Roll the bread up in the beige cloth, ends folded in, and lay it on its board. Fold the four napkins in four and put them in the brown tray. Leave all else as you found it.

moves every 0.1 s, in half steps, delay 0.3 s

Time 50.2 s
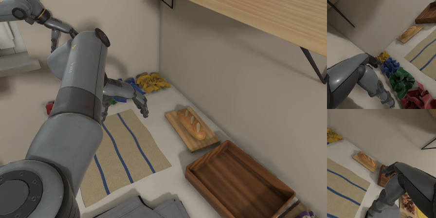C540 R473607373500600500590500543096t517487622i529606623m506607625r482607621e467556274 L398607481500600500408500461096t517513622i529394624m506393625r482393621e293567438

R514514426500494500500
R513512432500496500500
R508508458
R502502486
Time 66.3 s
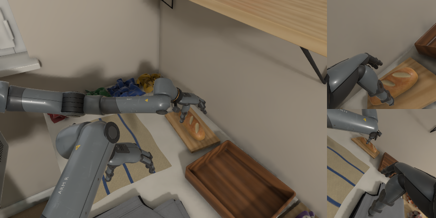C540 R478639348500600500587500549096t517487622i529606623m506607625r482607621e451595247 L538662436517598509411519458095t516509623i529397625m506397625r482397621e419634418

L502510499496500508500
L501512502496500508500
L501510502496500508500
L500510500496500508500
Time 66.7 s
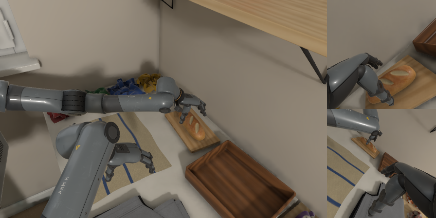C540 R478639348500600500587500549096t517487622i529606623m506607625r482607621e451595247 L538664436512599505410513458095t516509623i529397625m506397625r482397621e421631416

L500510500498500507500
L500510500
L500510500
L498512501
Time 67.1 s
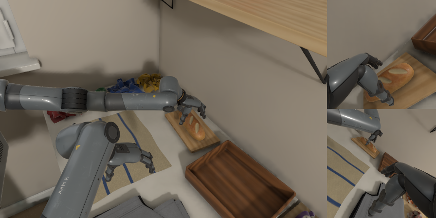C540 R478639348500600500587500549096t517487622i529606623m506607625r482607621e451595247 L538666436506600502410506458095t516509623i529397625m506397625r482397621e424626413

L500512500
L500512500
L499510498
L500512500
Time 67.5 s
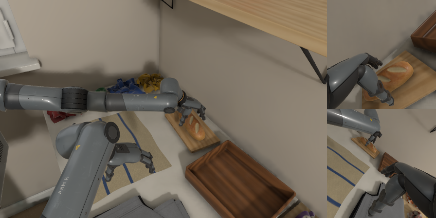C540 R478639348500600500587500549096t517487622i529606623m506607625r482607621e451595247 L538669436505600502410505458095t516509623i529397625m506397625r482397621e424624411

L500512500
L500510500
L498512501
L500510500
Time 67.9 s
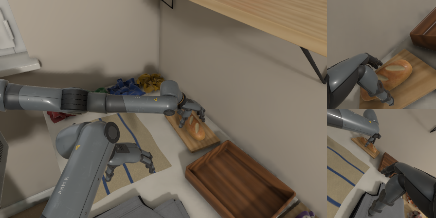C540 R478639348500600500587500549096t517487622i529606623m506607625r482607621e451595247 L538671436505600502409505458095t516509623i529397625m506397625r482397621e425624410

L498512501
L500510500
L500508500
hold
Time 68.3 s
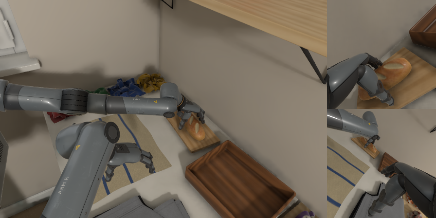C540 R478639348500600500587500549096t517487622i529606623m506607625r482607621e451595247 L538674436505600502410505458095t516509623i529397625m506397625r482397621e425625410

hold
Lt500498500r500502500
Lt500492500i499506500m500505499r501507500
Lt500487500i499511500m500511499r501513500
Lt500487501i499511500m500511500r501513500
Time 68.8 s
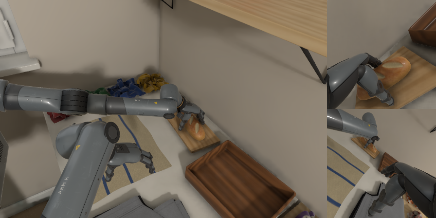C540 R478639348500600500587500549096t517487622i529606623m506607625r482607621e451595247 L538675436505600502409505458095t516509623i529397625m506397625r482397621e425624409

Lt500487500i499510499m500512500r501513500
Lt500487500i499511500m500512500r501513500
Lt500489500i499511500m500512500r501508501
Lt500502500i499508500m500504500r500498500
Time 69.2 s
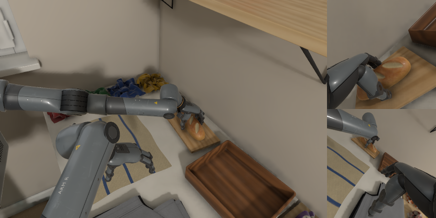C540 R478639348500600500587500549096t517487622i529606623m506607625r482607621e451595247 L538675436505600502409505458070t516496624i528409625m506408624r484411621e425624409

Lt500496500i500500499m500499500r500501500
Lt501491500i500500499
Lt501486499i500501500m500500499r500501500
Lt501490500r500501500
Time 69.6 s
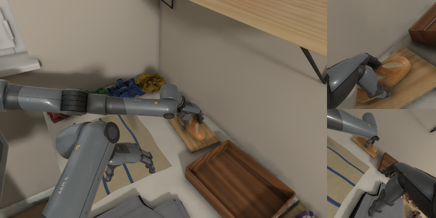C540 R478639348500600500587500549096t517487622i529606623m506607625r482607621e451595247 L538675436505600502409505458059t517493624i527418625m506417625r484416621e425624409

Lt500490499i500506500m500505499r500502500
Li499508500
Lm500505500
Li500506500r500502500
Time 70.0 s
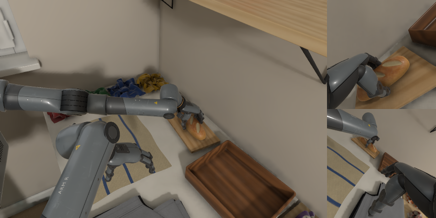C540 R478639348500600500587500549096t517487622i529606623m506607625r482607621e451595247 L538675436505600502409505458056t517488624i527416625m506415624r484415621e425624409

Lr500502500
hold
Lt501490500i500506500m500504500r500502500
hold
R500498500 L500496500
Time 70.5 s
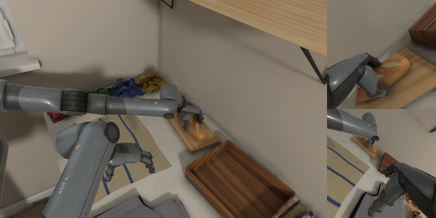C540 R478639348500600500587500549096t517487622i529606623m506607625r482607621e451595247 L538675436505600502409505458053t517487623i527419625m506418624r484417621e425624409

R500490500e499490498 L500488500e498490501
R500476500e499476498 L500476500r500502500e498478501
R497464500e499466498 L498464501e498468501
R497456500e500462500 L497454500e498466504
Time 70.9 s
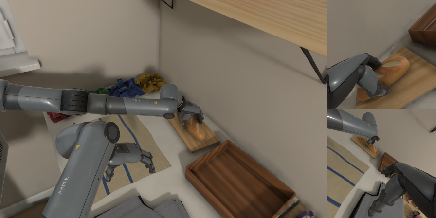C540 R478638348500600500587500549096t517487622i529606623m506607625r482607621e451595247 L538675436505600502409505458051t517486624i527419625m506419625r484418621e425624409

R500452500e500460500 L497450500e498464507
R500452500e500458500 L500452500t500492499r500502499e500460503
R500462500e499462498 L500460500t500490498i500506499m500504499e500460500
R500464500e499462498 L500462500e500460500
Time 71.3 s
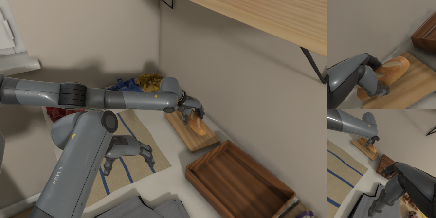C540 R478630348500600500587500549096t517487622i529606623m506607625r482607621e451588247 L538666436505600502409505458050t517486624i527420625m506419625r484419621e425618409

R500462500e500462500 L500464500e500462500
R497464500e499464498 L498462501e500464500
R497462500e499462498 L498460501e500462500
R500460500e500460500 L500460500e500460500
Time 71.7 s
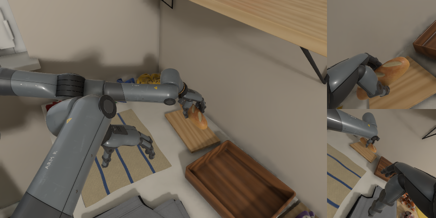C540 R478621348500600500587500549096t517487622i529606623m506607625r482607621e451580247 L538657436505600502409505458049t516485623i527421625m506420624r484420621e425610410

R500462500e500462500 L500462500e500462500
R500464500e500464500 L500464500e500464500
R500466500e500466500 L500466500e500464500
R500466500e499466498 L498466501e500466500
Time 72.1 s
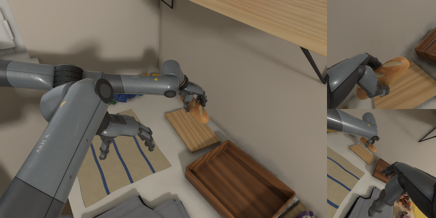C540 R478613348500600500587500549096t517487622i529606623m506607625r482607621e451571247 L538649436505600502409505458048t516485623i527421624m506420624r484420621e425601410

R500464500e500464500 L498462501e500464500
R498464501e500464500 L499462498e500462500
R497462500e500462500 L499460498e500460500
R499456498e499458498 L500456500e500458500
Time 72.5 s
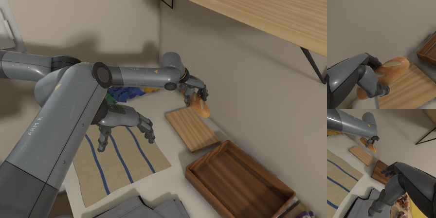C540 R478605348500600500587500549096t517487622i529606623m506607625r482607621e451563247 L538641436505600502410505458048t516485623i527421624m506420624r484420620e425594410

R500460500e499460498 L500460500e500460500
R500466500e500464500 L500464500t501491500i500505500r500502500e500462497
R500474500e499466498 L500474500e501464494
R500484500e499476498 L500482500e501472494
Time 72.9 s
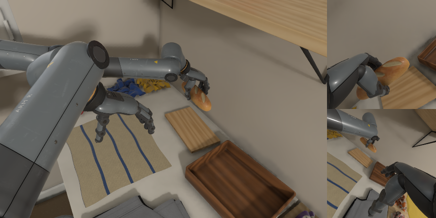C540 R478596348500600500587500549096t517487622i529606623m506607625r482607621e451555247 L538632436505600502409505458048t516485623i527421624m506420624r484420620e425585410

Le499486498
hold
L500500500
hold
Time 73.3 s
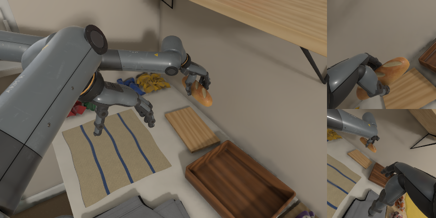C540 R478591348500600500587500549096t517487622i529606623m506607625r482607621e451548247 L538627436505600502409505458048t517485624i526421625m506420624r484420621e425577409

hold
L483506491
L465512484e459590539
L452514489500498500500
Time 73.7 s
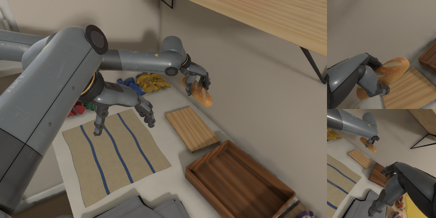C540 R478592348500600500587500549096t517487622i529606623m506607625r482607621e451547247 L538628436505600502409505458048t517485624i526421625m506420624r484420621e425577409

L447512487e451574532
L444516482500498500500e448564534
L445520477e451558525
L445520477e454552515
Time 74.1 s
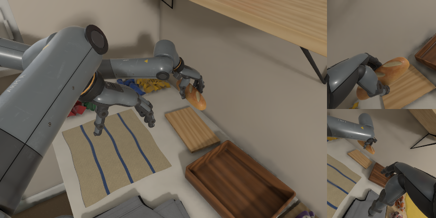C540 R478592348500600500587500549096t517487622i529606623m506607625r482607621e451548247 L530630433505600502410506457048t517485624i526421625m506420624r484420621e418592415

L446520478e454548510
L444520480498498501500e455544507
L444520480
L446518478
